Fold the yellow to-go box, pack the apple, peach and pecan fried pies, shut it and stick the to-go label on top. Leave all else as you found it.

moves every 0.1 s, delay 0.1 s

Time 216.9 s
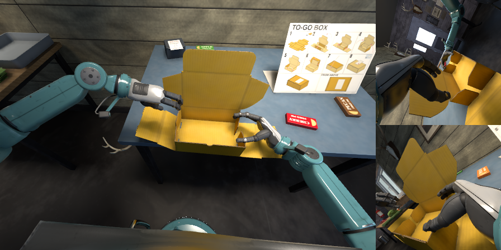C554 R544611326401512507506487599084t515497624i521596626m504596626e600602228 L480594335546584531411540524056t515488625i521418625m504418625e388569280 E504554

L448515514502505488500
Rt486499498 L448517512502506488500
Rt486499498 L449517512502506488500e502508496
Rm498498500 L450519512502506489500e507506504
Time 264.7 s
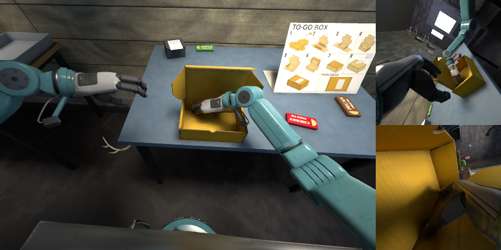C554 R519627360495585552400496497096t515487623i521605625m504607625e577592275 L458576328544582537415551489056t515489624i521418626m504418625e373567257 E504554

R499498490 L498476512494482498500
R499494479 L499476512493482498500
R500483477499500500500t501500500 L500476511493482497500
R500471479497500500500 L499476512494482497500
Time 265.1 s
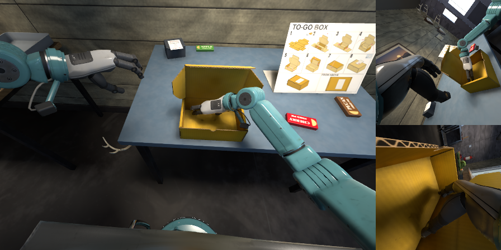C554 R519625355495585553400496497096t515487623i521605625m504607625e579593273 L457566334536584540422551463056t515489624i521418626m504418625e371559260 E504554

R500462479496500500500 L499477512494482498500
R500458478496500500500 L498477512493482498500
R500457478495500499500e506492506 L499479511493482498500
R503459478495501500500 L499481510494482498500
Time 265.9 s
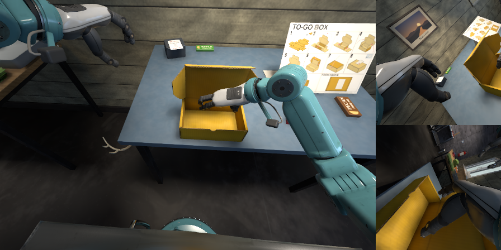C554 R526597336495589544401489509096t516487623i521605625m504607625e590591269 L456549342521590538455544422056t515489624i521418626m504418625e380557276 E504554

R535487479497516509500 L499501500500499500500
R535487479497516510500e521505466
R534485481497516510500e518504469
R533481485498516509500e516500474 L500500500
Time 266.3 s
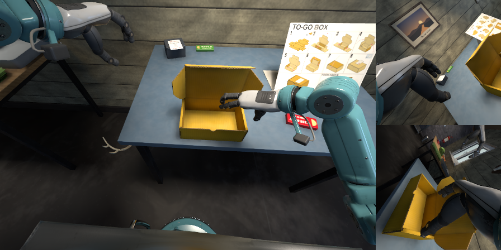C554 R541591327492590542409476533096t516487623i521605625m504607625e601593256 L456549342521590539457544421056t515489624i521418626m504418625e380557277 E504554

R529474492498516509500
R523467498497516509500
R516463506497516509500
R510461513497516509500
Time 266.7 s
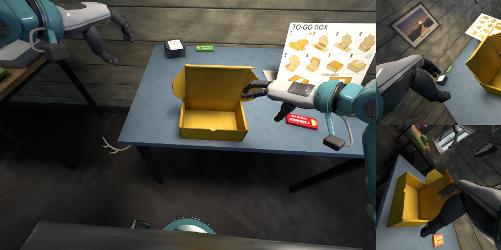C554 R553579324490590541423466555096t516487623i521605625m504607625e606592249 L456549342521590539457544421056t515489624i521418626m504418625e380557278 E504554

R505461516498516509500
R503461516498516509500e492486532
R503463516498516509500
R503465515498516510500
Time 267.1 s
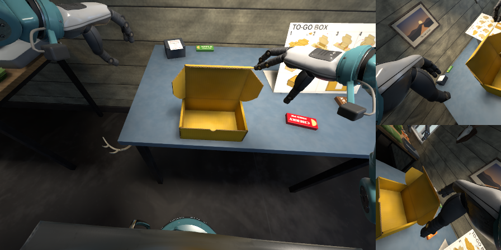C554 R555562331487590541444460572096t516487623i521605625m504607625e605586261 L456549342521590539457544421056t515489624i521418626m504418625e381557277 E504554

R503469513498516510500
R502474511498514509500
R501485507499509505500
hold
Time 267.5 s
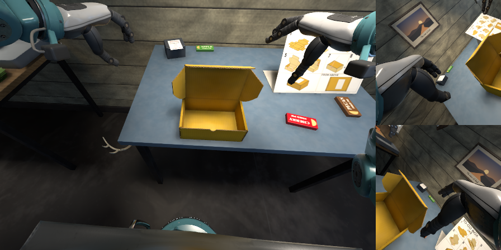C554 R556550336484590541466456583096t516487623i521605625m504607625e602579272 L456550342521590539457544421056t515489624i521418626m504418625e381557277 E504554

hold
hold
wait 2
R500500499 L500500499
hold
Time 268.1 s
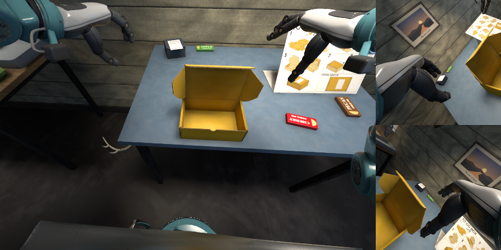C554 R556550336484590541467456584096t516487623i521605625m504607625e601579273 L456550342521590539457544421056t515489624i521418626m504418625e381557277 E504554

hold
hold
hold
hold
hold
Rt500501500
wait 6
L500499500e498496499
Le493486496
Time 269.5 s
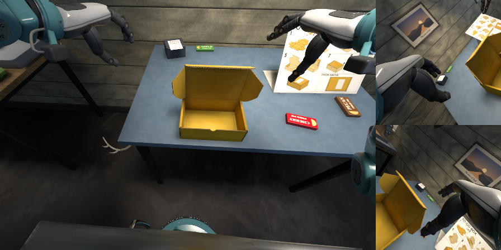C554 R556550336484590541467456584096t516488623i521605625m504607625e601579273 L456550342521590539457544421056t515489624i521418626m504418625e380557277 E504554

Le489479493
Le489477492
Le491478492
Le492479492
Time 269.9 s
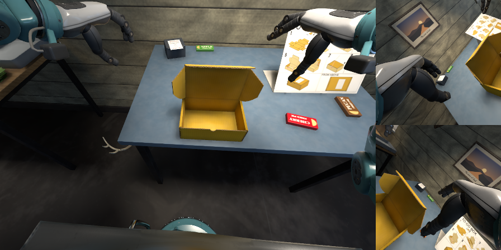C554 R556550336484590541467456583096t516488623i521605625m504607625e601579273 L456549342520590539457544421056t515489624i521418626m504418625e377549275 E504554

Le495480494
Le495482494
Le496487495
L500500500
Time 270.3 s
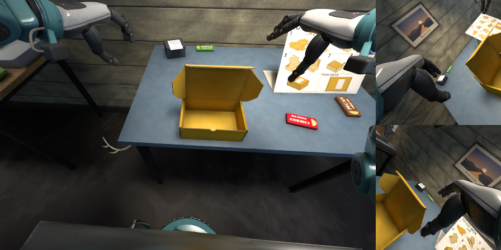C554 R556550336484590541467456584096t516488623i521605625m504607625e601579273 L456549342520590539457544421056t515489624i521418626m504418625e374541272 E504554

hold
hold
hold
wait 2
Re515490494
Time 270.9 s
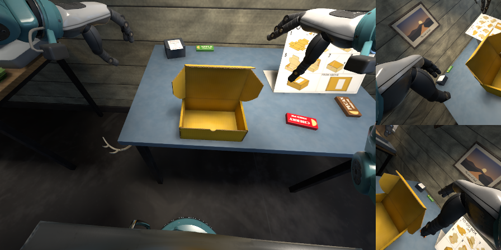C554 R556550336484590541467456584096t516488623i521605625m504607625e601579273 L456549342521590539457544421056t515489624i521418626m504418625e374539272 E504554

Re530479487
Re535472483
Re531470483
Re528468483
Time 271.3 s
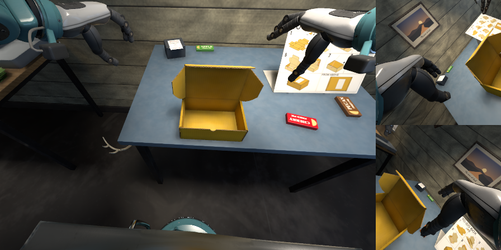C554 R556550336484590541467456584096t516488623i521605625m504607625e611571269 L456549342521590539457544421056t515489624i521418626m504418625e374539272 E504554

Re524468484
Re521468485
Re517469486
Re514470487
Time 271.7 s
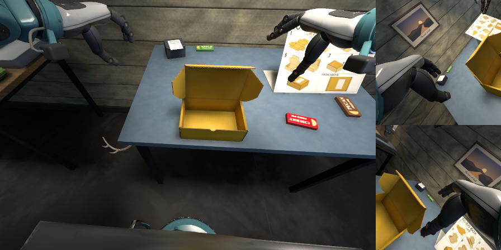C554 R556550336484590541467456584096t516488623i521605625m504607625e622558262 L456549342521590539457544421056t515489624i521418626m504418625e374539272 E504554

Re511472488
Re509473489
Re507477491
Re505479492
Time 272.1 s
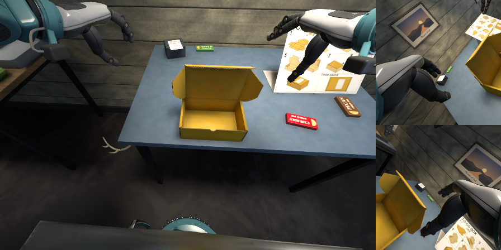C554 R556550336484590541467456584096t516488623i521605625m504607625e627546257 L456549342521590539457544421056t515489624i521418626m504418625e374539272 E504554

hold
R501499500
hold
hold
